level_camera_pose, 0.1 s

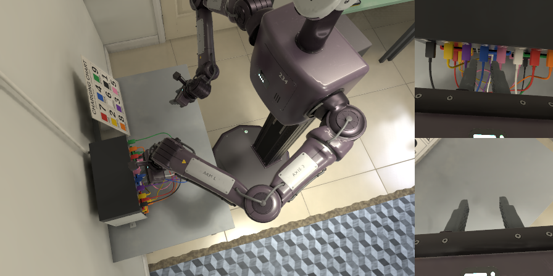R -101 1136 641, -52 81 26, 44 0 90, 48. L -189 1033 257, -45 89 -12, -26 0 96, 21. Base. Camera 1255, 3 93 37, 100 -4 0
R475784410448581526544500590048 L453758314455589488474500596021 B500500500

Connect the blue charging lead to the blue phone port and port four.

R475784410448581526544500590081 L459750318459590489474500596021
